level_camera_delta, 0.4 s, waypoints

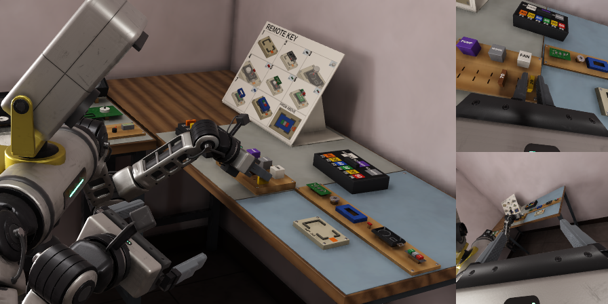R -51 504 928, 50 15 85, 77 37 -52, 110. L 141 747 1719, 71 58 39, 48 0 -87, 18. Base. Camera 792, 3 37 93, 100 -7 0

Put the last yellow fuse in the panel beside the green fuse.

R500500500 L500501500500500500482 B500500500
